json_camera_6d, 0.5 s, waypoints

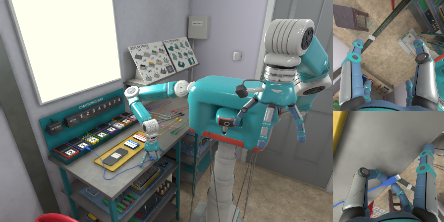R -81 275 1163, 2 90 43, 75 27 -61, 16, tips 0 -13 111, 88 0 116, 0 17 111, -89 0 114. L 247 45 498, 1 91 42, -84 -22 49, 126, tips 0 73 123, 73 0 123, 0 -73 123, -73 0 123. Base. Camera 741, -2 -91 -42
{"right": {"position": [-0.081, 0.275, 1.163], "rotation": [0.664, -0.331, 0.670, 0.747, 0.274, -0.605], "gripper": 0.016, "thumb": [0.000, -0.013, 0.111], "index": [0.088, 0.000, 0.116], "middle": [0.000, 0.017, 0.111], "ring": [-0.089, 0.000, 0.114]}, "left": {"position": [0.247, 0.045, 0.498], "rotation": [-0.537, 0.362, -0.762, -0.844, -0.220, 0.489], "gripper": 0.126, "thumb": [0.000, 0.073, 0.123], "index": [0.073, 0.000, 0.123], "middle": [0.000, -0.073, 0.123], "ring": [-0.073, 0.000, 0.123]}, "base": [0.000, 0.000, 0.000]}

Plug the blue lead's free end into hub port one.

{"right": {"position": [-0.081, 0.276, 1.163], "rotation": [0.665, -0.328, 0.671, 0.747, 0.275, -0.605], "gripper": 0.009, "thumb": [0.000, -0.009, 0.111], "index": [0.097, 0.000, 0.109], "middle": [0.000, 0.013, 0.111], "ring": [-0.096, 0.000, 0.108]}, "left": {"position": [0.247, 0.045, 0.498], "rotation": [-0.536, 0.363, -0.762, -0.844, -0.220, 0.489], "gripper": 0.126, "thumb": [0.000, 0.073, 0.123], "index": [0.073, 0.000, 0.123], "middle": [0.000, -0.073, 0.123], "ring": [-0.073, 0.000, 0.123]}, "base": [0.000, 0.000, 0.000]}
